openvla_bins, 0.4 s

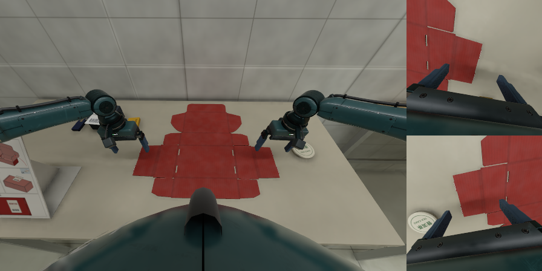R 258 45 597, -14 63 76, -99 -5 -14, 110. L -269 50 600, 7 67 74, -100 4 6, 110. Base. Head 0 48. Camera 571, 0 -67 -74

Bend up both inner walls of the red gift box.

143 128 126 121 144 131 255 128 128 128 128 128 128 255 128 128 128 128 128
